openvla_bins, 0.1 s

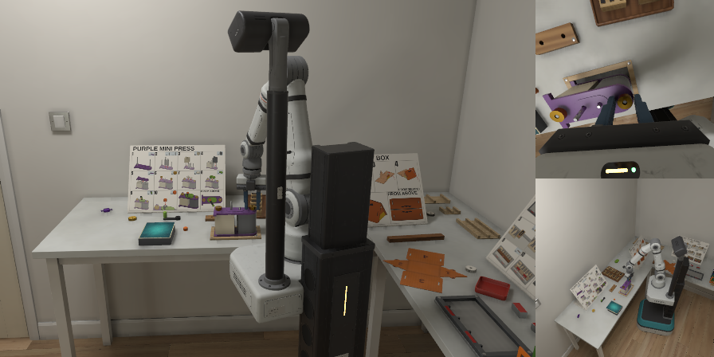R -59 105 1645, -1 95 30, 100 3 -9, 33. Base. Camera 711, 1 -95 -30

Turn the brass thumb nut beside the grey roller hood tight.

128 128 128 128 112 123 0 128 128 128
